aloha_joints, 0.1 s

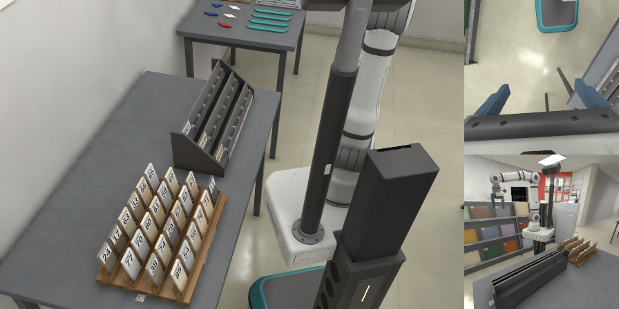R joints 32 -4 109 0 75 -32, 379 -199 429, 0 0 -100, 0 100 0, 110. Torso joints 591. Base. Camera -713 512 1113, 70 -16 -69, -21 -98 1
[0.563, -0.073, 1.910, 0.001, 1.309, -0.563, 1.00, 0.591, 0.000, 0.000, 0.000]

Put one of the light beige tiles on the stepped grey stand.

[0.559, -0.075, 1.911, 0.000, 1.309, -0.559, 1.00, 0.591, 0.038, 0.000, 0.063]
